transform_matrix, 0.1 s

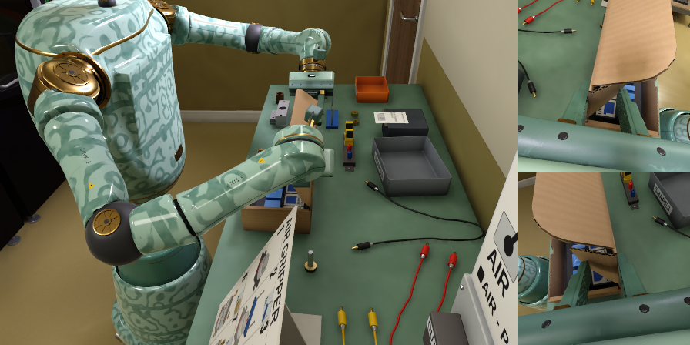R 498 -188 174, 1 76 -65, 100 -1 0, 36. L 503 19 175, -2 -77 -64, -100 2 0, 36. Base. Camera 528 -851 642, -15 80 -58, 99 13 -7
right matrix: 0.008 1.000 0.005 0.498 0.655 -0.009 0.756 -0.188 0.756 -0.003 -0.655 0.174; gripper: 0.036
left matrix: -0.012 -1.000 -0.021 0.503 -0.643 0.024 -0.766 0.019 0.766 0.004 -0.643 0.175; gripper: 0.036
base: 0.000 0.000 0.000

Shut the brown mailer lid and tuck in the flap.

right matrix: -0.087 0.992 0.086 0.487 0.644 -0.010 0.765 -0.187 0.760 0.122 -0.638 0.166; gripper: 0.030
left matrix: -0.106 -0.993 0.058 0.491 -0.640 0.024 -0.768 0.019 0.761 -0.119 -0.638 0.168; gripper: 0.030
